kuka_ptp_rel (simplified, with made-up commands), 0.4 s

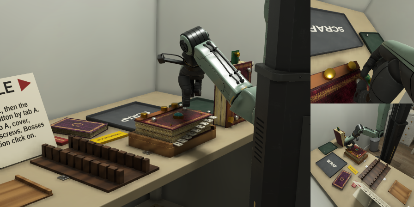R joints -30 -5 130 -25 -96 36, 467 141 98, 0 0 -100, 97 -26 0, 4, tips 22 39 129, 24 70 131, 8 54 76, -13 51 68. Torso joints 659. Base. Camera -1107 548 535, 95 -18 -26, -19 -98 1

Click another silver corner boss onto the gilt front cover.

PTP_REL {A1 10.02, A2 12.77, A3 -7.63, A4 8.37, A5 -6.64, A6 -11.12}
GRIP(11.6)
SET_thumb({thumb_x 0.0, thumb_y -3.7, thumb_z 0.0})
SET_index({index_x -0.6, index_y 5.8, index_z -0.5})
SET_middle({middle_x 0.0, middle_y -1.2, middle_z 10.4})
SET_ring({ring_x 0.0, ring_y -2.0, ring_z 9.2})
